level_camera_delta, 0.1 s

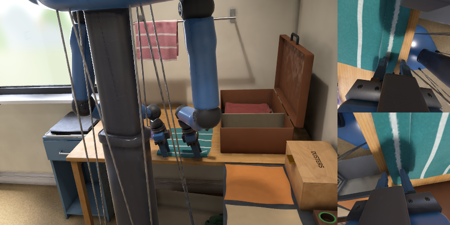R 87 733 1232, 26 97 -1, 16 -3 99, 36. L -70 733 1261, 19 98 0, -16 3 -99, 38. Base. Camera 1516, -3 38 92, 100 8 0

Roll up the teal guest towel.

R500501500 L500500500 B500500500
